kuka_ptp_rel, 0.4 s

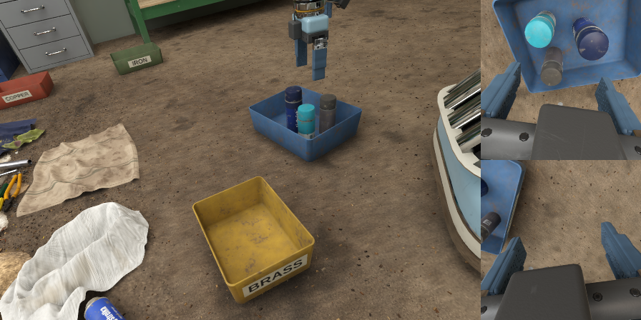R joints 10 49 -21 89 -5 36 -19, 539 -406 262, 0 0 -100, 0 -100 0, 94. L joints -43 89 -23 54 10 50 66, 543 -170 206, 0 0 -100, 54 -84 0, 94. Torso joints 116. Camera 423 534 484, 36 -71 -61, -93 -34 -15

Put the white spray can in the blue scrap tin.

END
